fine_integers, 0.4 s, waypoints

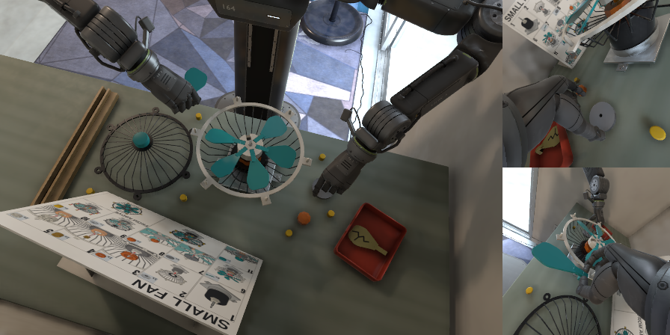R 420 -81 170, -13 2 -99, 21 98 -1, 1, tips 15 28 90, 18 46 92, 5 38 52, -9 36 47, -18 35 43. L 467 278 48, 1 0 -100, -85 53 0, 49, tips 12 3 105, 13 -81 105, 5 -37 62, -8 -34 55, -18 -33 50. Base. Camera 793 144 732, -42 -7 -90, -25 97 4
41983,-8101,17030,-3211,-29926,-39,122,1523,2832,9022,1801,4610,9198,539,3818,5241,-887,3624,4698,-1840,3515,4272,46662,27820,4823,-15127,27461,-25,4944,1248,302,10460,1261,-8134,10535,540,-3671,6199,-831,-3394,5526,-1783,-3255,5010,0,0,0

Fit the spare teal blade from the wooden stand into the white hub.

44029,3036,17742,4564,-29308,396,0,1672,3539,8717,1751,3859,8752,541,3820,5233,-906,3649,4690,-1808,3516,4268,46656,27846,4791,-15126,27468,-34,4952,1291,243,10423,1260,-8096,10459,541,-3672,6209,-835,-3388,5524,-1730,-3210,4946,-15,-11,1
